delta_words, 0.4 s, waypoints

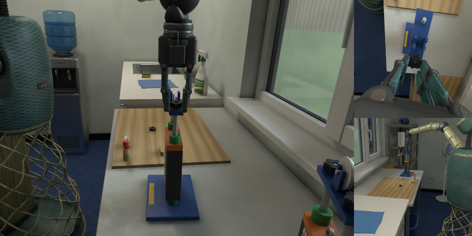R 5 180 594, 1 100 0, 100 -1 -3, 27. Base. Camera 494, 1 35 94, 100 -4 0

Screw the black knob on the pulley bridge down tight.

R left 9 away 4 cw 35 open 15 B500500500
